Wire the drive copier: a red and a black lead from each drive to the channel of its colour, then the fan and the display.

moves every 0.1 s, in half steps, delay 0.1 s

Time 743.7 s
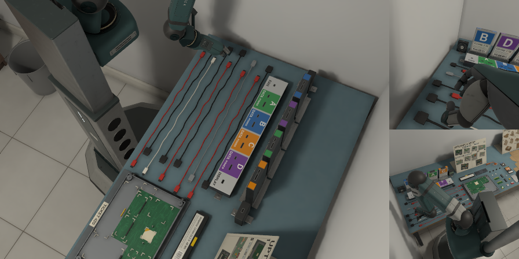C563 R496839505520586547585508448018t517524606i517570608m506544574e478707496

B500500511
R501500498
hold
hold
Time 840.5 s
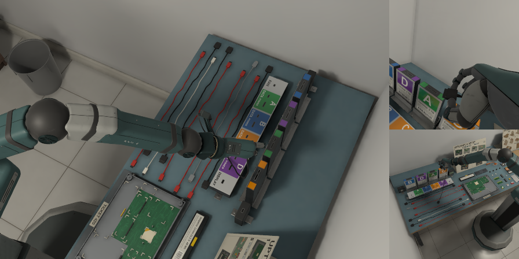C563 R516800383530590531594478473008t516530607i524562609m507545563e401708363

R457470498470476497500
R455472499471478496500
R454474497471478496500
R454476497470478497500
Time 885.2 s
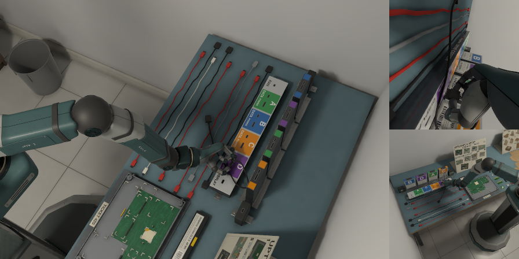C563 R506843385573552456554495584008t514531606i518563609m507545563e420733377

Rt500508496i502489495
hold
hold
hold
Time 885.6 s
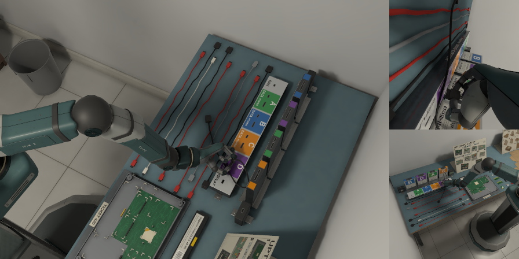C563 R506843385573552456554495584007t513531606i519563609m507545563e420733377

B499500500
B491500501
B478500501
B466500501
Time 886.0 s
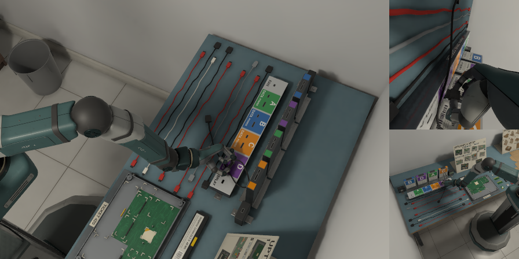C563 R504844382573552456555495584007t513531606i519563609m507545563e418733373

B463500502
B472500502
hold
hold
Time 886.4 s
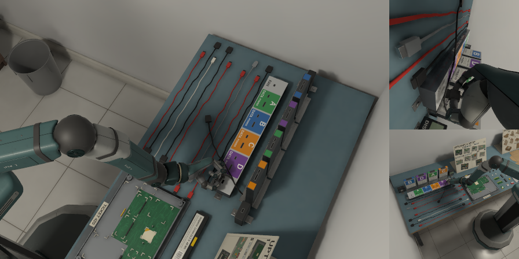C563 R497843372573552456554494584007t513531606i519563609m507545563e411733364

hold
hold
hold
hold
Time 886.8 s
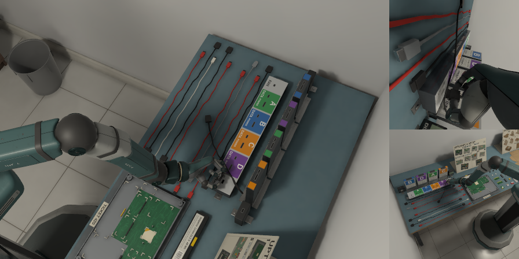C563 R498843373573552456554495584007t513531606i519563609m507545563e412733365

hold
hold
R518498522497496506500
R538498544495492513500
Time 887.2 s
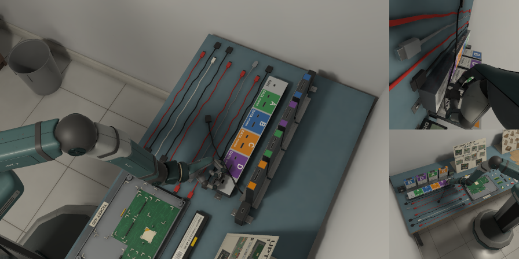C563 R499843374573553456553496584007t513531606i519563609m507545563e411733365

R542498551495492513500
R532500544495494510500
R521502538498494507500
R514506530
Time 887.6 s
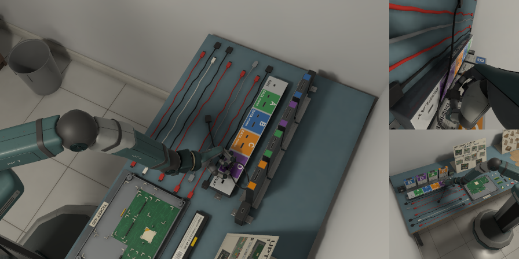C563 R506843383571557458549503587007t513531606i519563609m507545563e411735369

R508504517
hold
hold
hold
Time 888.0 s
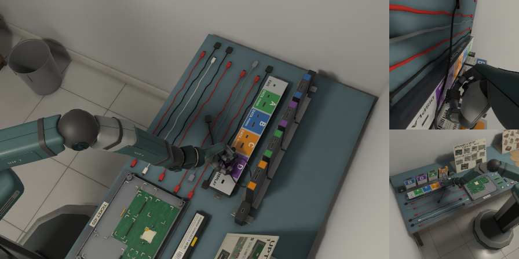C563 R508844386571558459549502587007t513531606i519563609m507545563e411736370

hold
hold
R499500501500500500500
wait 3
R500502497505502493500
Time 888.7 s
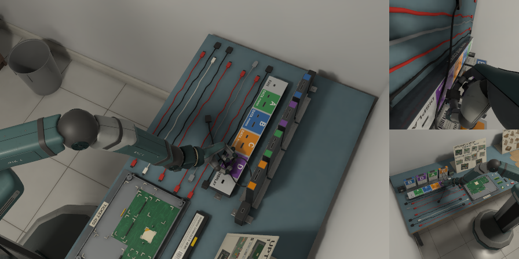C563 R507844386571558459548502587007t513531606i519563609m507545563e411736370

R500504494509504486500
R500506494
R501506499
R500504500
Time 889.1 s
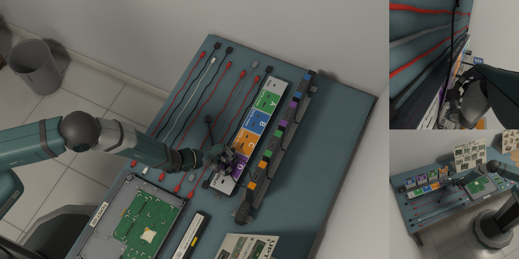C563 R508845385574555460550496587007t513531606i519563609m507545563e411739370

R499504501
R497504500
R496502501
R494502503501500501500
